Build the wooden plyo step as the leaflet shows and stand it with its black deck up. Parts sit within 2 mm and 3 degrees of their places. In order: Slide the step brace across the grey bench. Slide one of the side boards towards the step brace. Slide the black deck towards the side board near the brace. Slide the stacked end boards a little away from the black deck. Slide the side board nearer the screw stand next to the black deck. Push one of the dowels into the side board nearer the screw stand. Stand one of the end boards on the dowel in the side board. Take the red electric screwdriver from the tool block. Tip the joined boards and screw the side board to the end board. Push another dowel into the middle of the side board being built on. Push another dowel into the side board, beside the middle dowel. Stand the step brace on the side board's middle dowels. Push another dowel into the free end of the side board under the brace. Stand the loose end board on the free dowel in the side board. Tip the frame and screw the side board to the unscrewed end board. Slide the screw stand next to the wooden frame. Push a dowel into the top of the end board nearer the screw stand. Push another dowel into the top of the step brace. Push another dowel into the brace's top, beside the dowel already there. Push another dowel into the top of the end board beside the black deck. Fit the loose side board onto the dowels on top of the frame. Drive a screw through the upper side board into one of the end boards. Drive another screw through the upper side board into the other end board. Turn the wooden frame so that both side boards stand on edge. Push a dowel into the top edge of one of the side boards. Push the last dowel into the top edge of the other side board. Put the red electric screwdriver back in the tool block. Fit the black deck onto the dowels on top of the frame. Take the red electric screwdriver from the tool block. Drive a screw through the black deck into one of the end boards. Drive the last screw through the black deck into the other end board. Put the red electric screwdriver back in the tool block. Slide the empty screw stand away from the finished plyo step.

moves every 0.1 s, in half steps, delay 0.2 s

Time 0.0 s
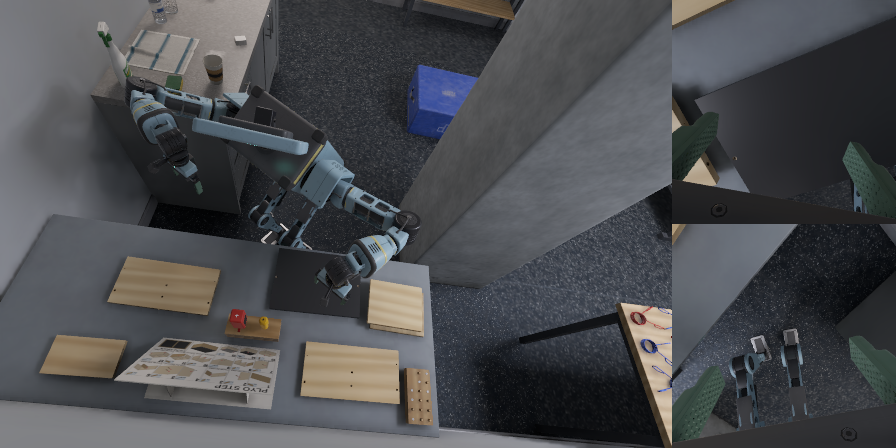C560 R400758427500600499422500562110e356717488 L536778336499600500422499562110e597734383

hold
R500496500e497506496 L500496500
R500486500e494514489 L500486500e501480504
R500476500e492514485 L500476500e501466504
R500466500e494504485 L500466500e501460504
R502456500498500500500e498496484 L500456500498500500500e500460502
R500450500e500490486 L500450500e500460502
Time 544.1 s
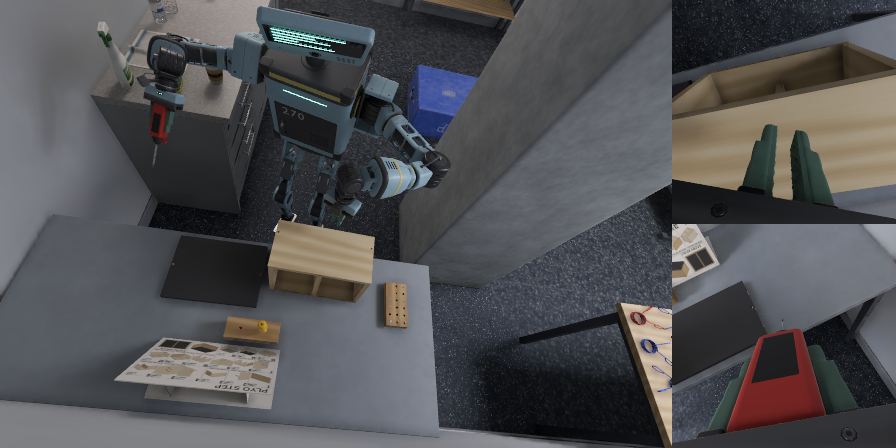C560 R380717450478575437406500533042e368712548 L535739388496599489581497442014e610695419

L480506529498552494500e490496495
L484504523498542496500e494494496
L487504517498528498500
L493502509498514498500
L498500502500504500500
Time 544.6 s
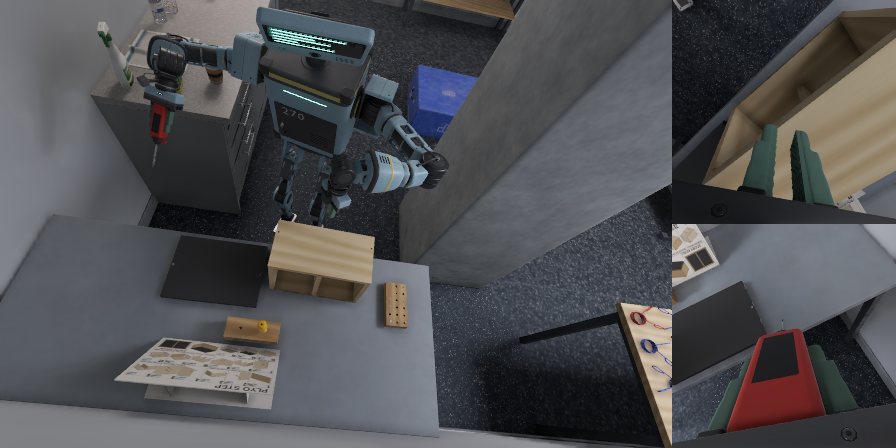C560 R380717450478575437406500533042e368712548 L529741396495599487545491411014e608695418

hold
hold
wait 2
L502498500
hold
hold
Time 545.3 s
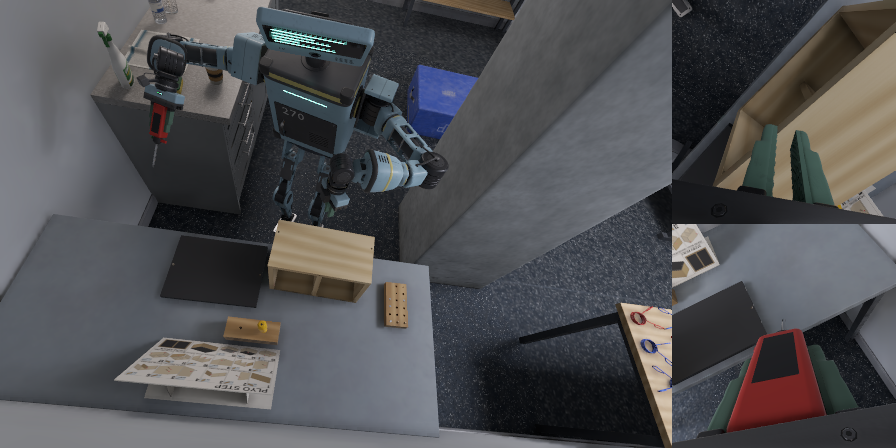C560 R380717450478575437406500533042e368712548 L529741397494599487543491410014e608695418

hold
B501500502
B502501508
L500500500 B505502517
B507502526
B510503535
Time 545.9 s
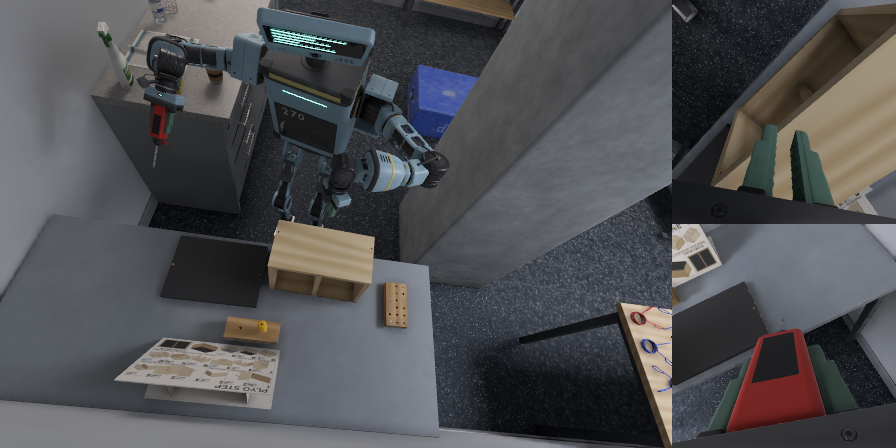C560 R382717446480574437405500531042e367712544 L532740397495599487546491411014e611695419

B512504543
B514505550
B515505557
B517506564
B519507568
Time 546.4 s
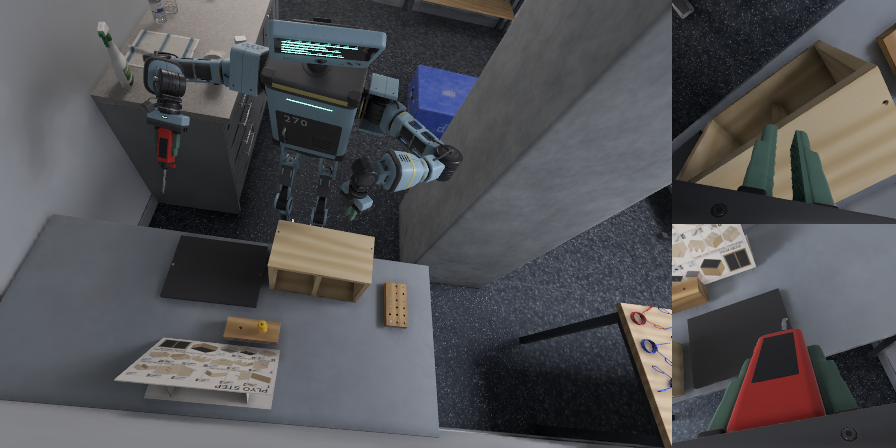C560 R397717417491575434401500514042e365712511 L553740395497599486560491421014e626695431

B520507573
B521508576
B521508579
B521508580
B521508580
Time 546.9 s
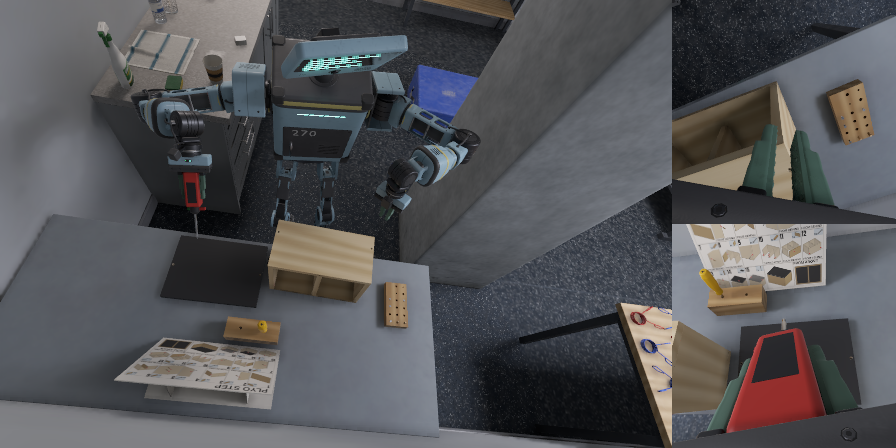C560 R431717377510575434401500485042e374712458 L587740400501599486580491441014e647695455

B522508579
B522508578
B520508575
B519507572
B518506566
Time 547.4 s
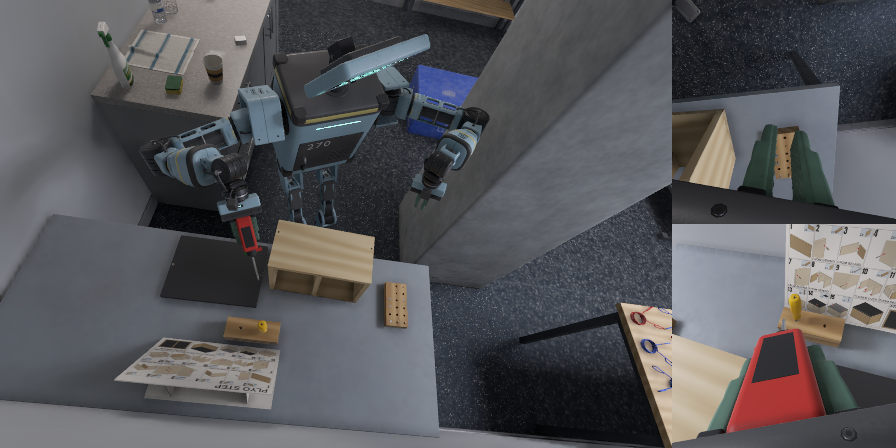C560 R478717347529575440410500456042e400712408 L621741415505599487594491468014e661695486

B517506561
B515505554
B513505548
B510504539
B508503531
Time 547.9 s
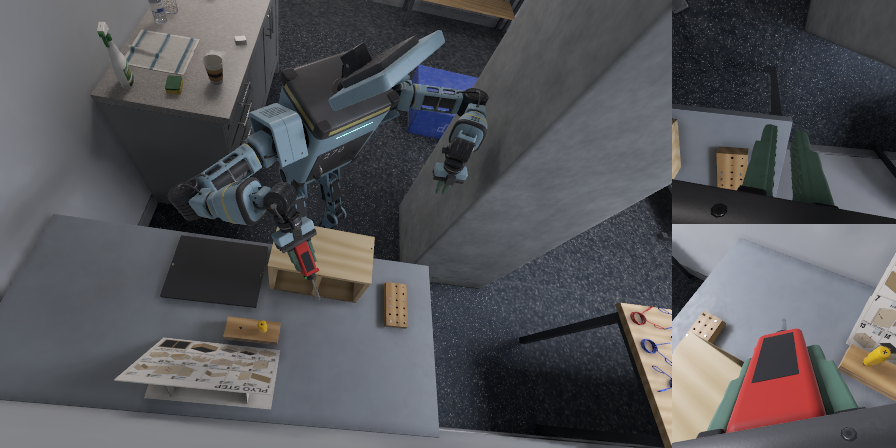C560 R518717335542575448422500437042e428712376 L642741433508599488599491489014e665695512

B506502523
B504501515
hold
hold
hold
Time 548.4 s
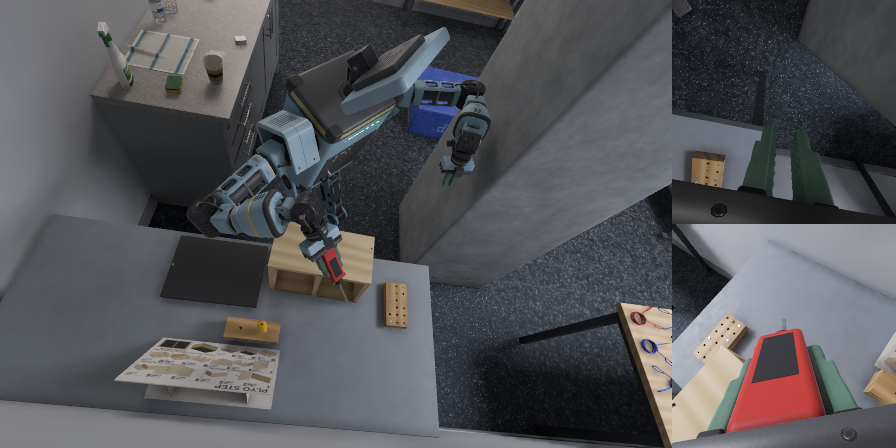C560 R532717333546575452427500431042e439712367 L648741441509599489600491497014e665695520

hold
hold
hold
R510500501503500501500e517502490
R521500504505500504500e529506478
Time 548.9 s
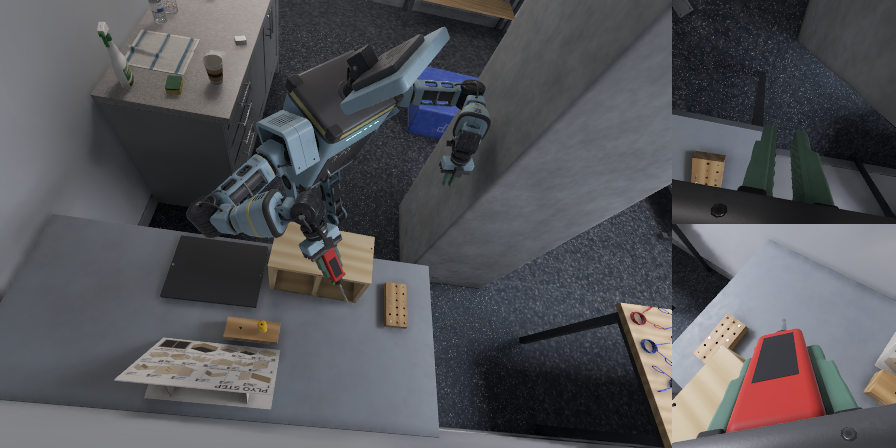C560 R532717333546575451427500431042e439712367 L648741441509599489600491497014e665695520

R525500503503500505500e546516472
R531504505506500506500
R554510507511498510500
R579516510517498516500e623522448
R592526512519498519500e616492455
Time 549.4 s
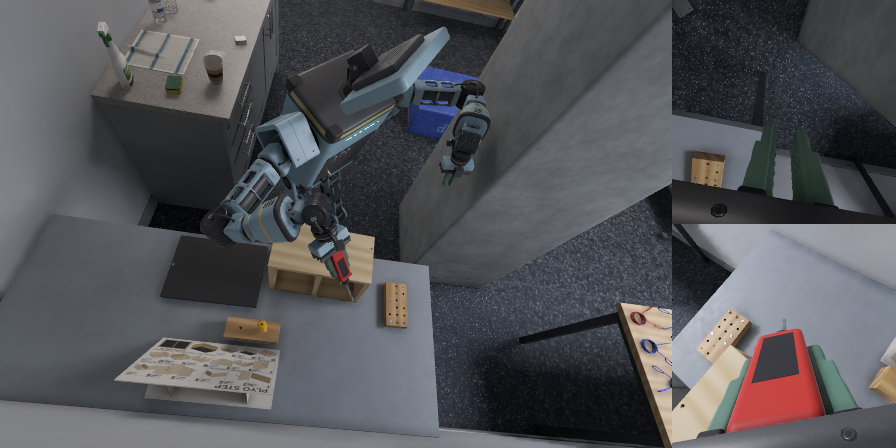C560 R540718334541580457427500431042e455719358 L647740441509599489600491497014e665695520

R591534515519498519500e598476468
R586540513518498517500e585472478
R582542511517498516500e582478485
R583552513517498516500e584484491
R582554511517500516500e585494497
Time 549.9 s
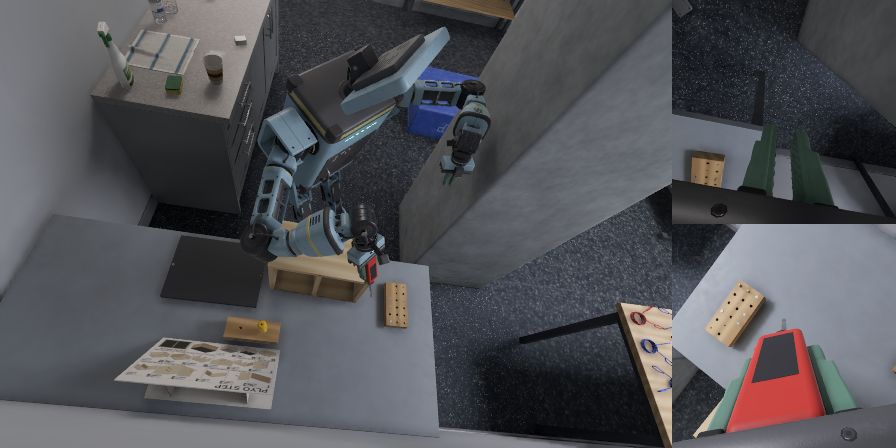C560 R565729337526593473429499430042e483714350 L647740441509599489600491497014e665695520

R579554510517500516500e589506504
R576562512517498516500e591516510
R573562512516498514500e586516518
R570564511515500512500e584516522
R567570510515500512500e582518527
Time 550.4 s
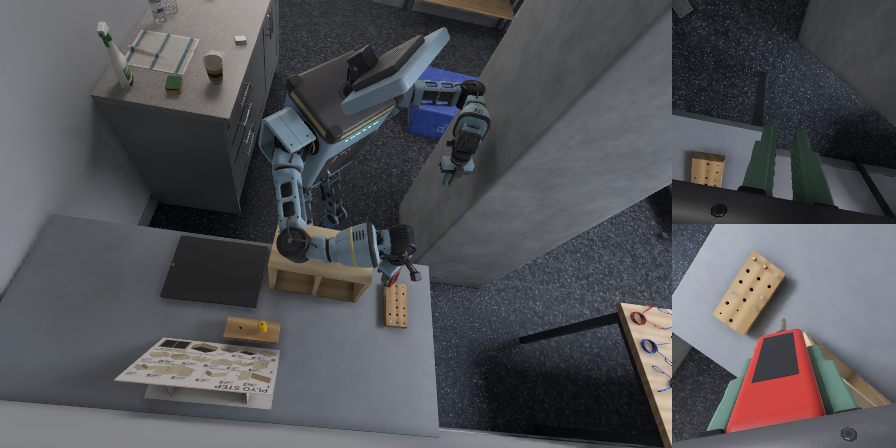C560 R586745340511599488429499429042e508716352 L648740441509599489600491497014e665695520

R562574509513498511500e578520532
R549574507510498508500e563520530
R532576506507500507500
R516566504
R505544501502500499500
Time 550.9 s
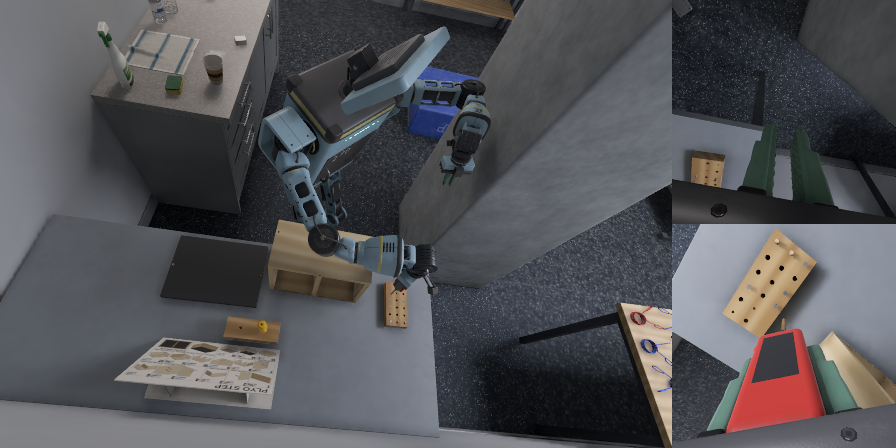C560 R601766342499600499430499429042e527721360 L648741441509599489600491497014e665695520

R500524500
hold
hold
hold
hold
hold
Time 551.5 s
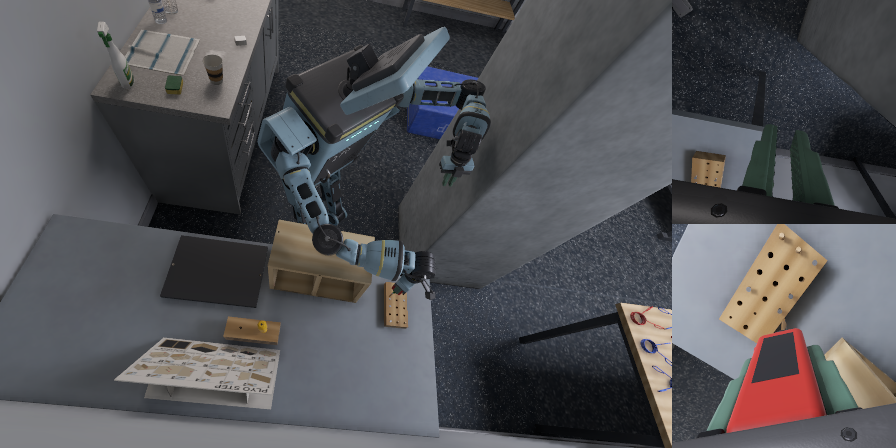C560 R602772342500600500430500429042e528724361 L648741441509599489600491497014e665695520

R508506498
R517512497
R513508499
hold
hold
hold
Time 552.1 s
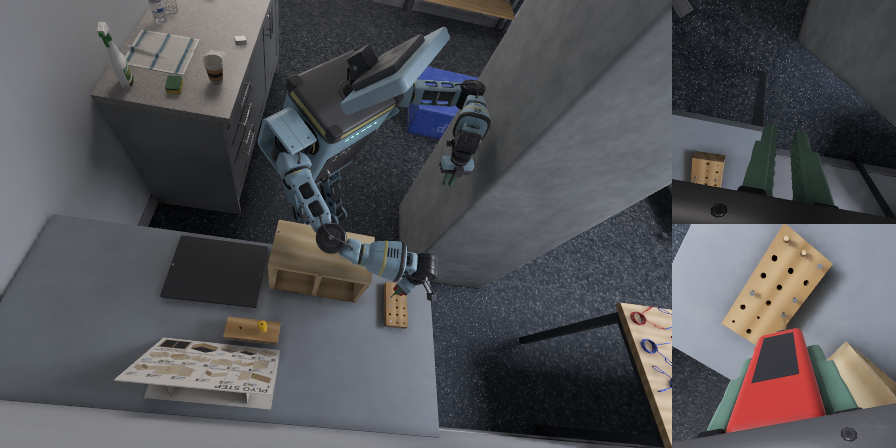C560 R604774341500600500430500429042e531724363 L648741441509599489600491497014e665695520

hold
hold
R500504500
R500510500
R500514500
R500512500
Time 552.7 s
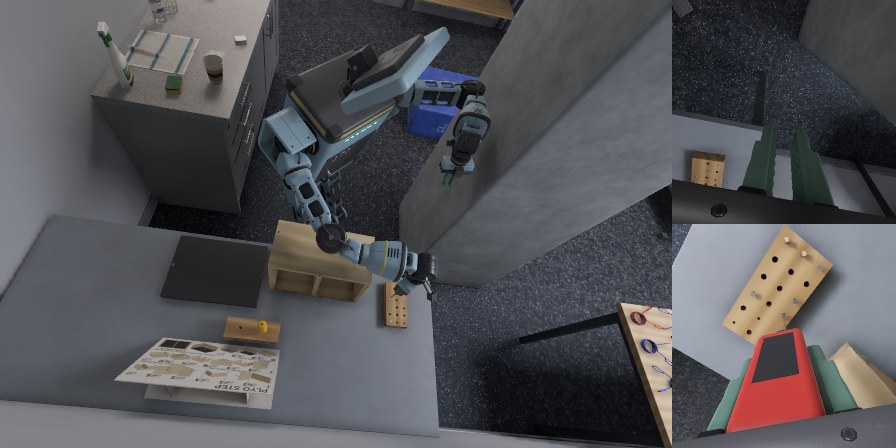C560 R604775341500600500430500429042e531725363 L648741441509599489600491497014e665695520

R500508500
R500510500
R500512500
R500514500
R498512501
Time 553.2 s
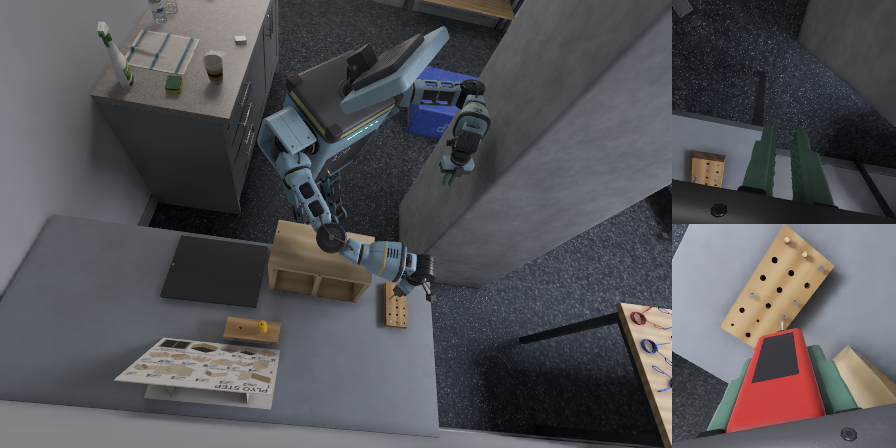C560 R605777341500600500430500429042e531725363 L647741441509599489600491497014e665695520

hold
hold
hold
hold
hold
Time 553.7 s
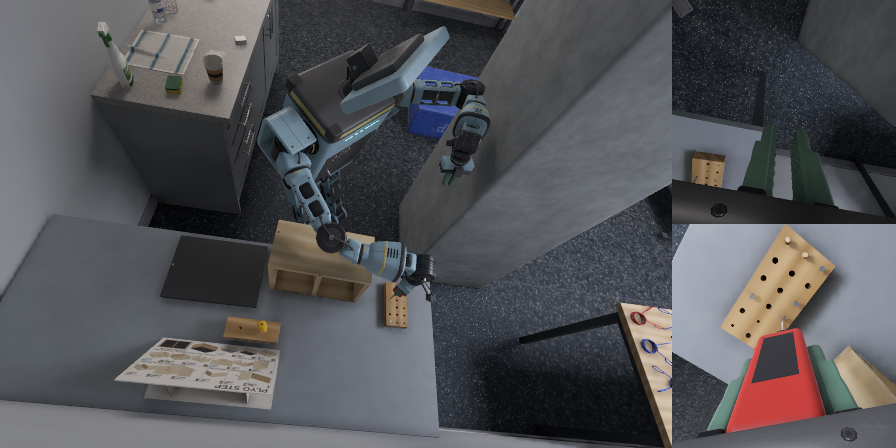C560 R605777341500600499430500429042e531725363 L647741441509599489600491497014e665695520

hold
R497504499
R497498499
R500490500
R500482500
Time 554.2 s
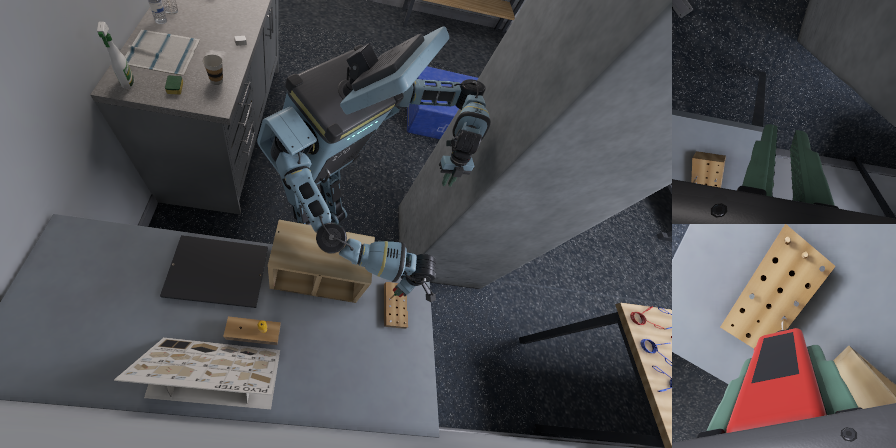C560 R605777341500600500430500429042e531725363 L647741441509599489600491497014e665695520

R500472500
R500470500
R500468500
R500464500
R500460500
